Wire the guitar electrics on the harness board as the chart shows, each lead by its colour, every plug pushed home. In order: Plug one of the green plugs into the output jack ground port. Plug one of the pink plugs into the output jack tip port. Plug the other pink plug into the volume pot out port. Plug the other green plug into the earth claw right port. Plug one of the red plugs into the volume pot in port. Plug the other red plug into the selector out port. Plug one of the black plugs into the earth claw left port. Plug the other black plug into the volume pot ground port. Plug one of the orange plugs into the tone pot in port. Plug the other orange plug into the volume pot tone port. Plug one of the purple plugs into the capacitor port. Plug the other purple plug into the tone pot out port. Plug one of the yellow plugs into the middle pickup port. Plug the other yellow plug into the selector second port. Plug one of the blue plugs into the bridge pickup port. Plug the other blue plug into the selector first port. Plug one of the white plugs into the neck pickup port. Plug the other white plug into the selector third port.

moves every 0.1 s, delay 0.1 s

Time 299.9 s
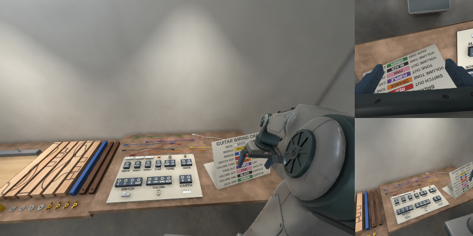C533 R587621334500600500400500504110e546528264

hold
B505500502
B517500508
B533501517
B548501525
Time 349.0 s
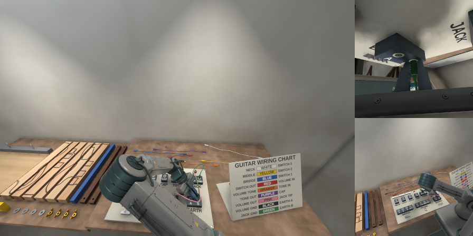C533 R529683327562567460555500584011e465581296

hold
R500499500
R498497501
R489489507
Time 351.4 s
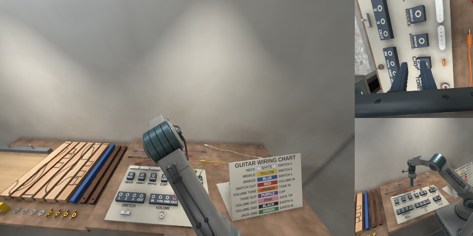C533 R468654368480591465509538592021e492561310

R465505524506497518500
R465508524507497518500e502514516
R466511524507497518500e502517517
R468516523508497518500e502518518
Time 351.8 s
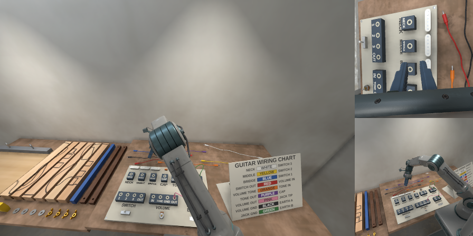C533 R454656378459586471496530595021e494566317

R470520522509497518500
R472525519509497518500
R474529517509498517500
R477533516510499517500
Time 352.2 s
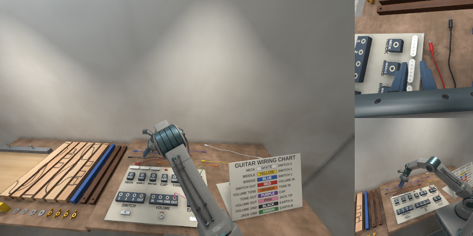C533 R442664386440577477485517597021e495574325

R480535514510499516500
R483535512509499513500
R485532510506499508500
R491520506503500504500
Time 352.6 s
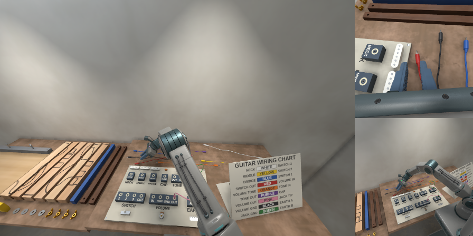C533 R434677392426565485482502598021e497585333

hold
R500500500
hold
hold
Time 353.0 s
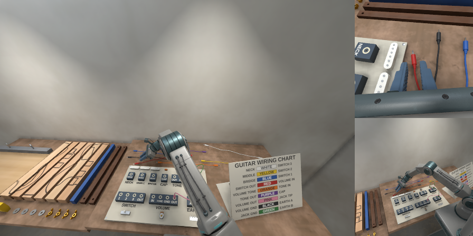C533 R432681393424564486482500598021e497589335

hold
R493505498500499500500
R485512496500497501500
R479517495500496501500e488521501
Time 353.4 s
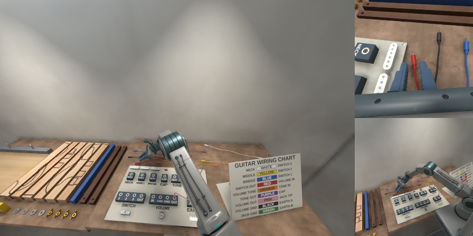C533 R430682392425564486481500598021e497590335

R481518496500497501500
R486518496500498500500
R492518497
R497513499
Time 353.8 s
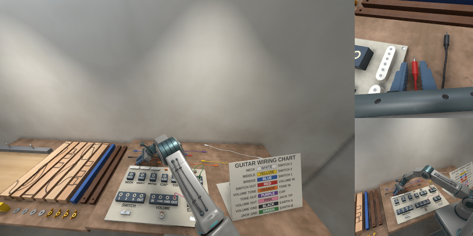C533 R424689391425563482477500597021e493598336

R499507500
hold
hold
R501500500500500500479
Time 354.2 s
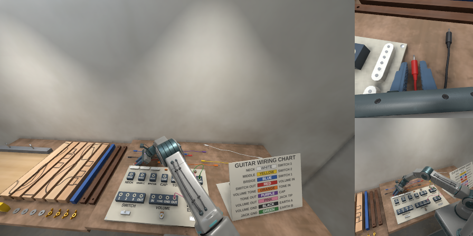C533 R423692391425563482477500597020e493601336

hold
hold
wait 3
Re503500502
R500501500e512499506
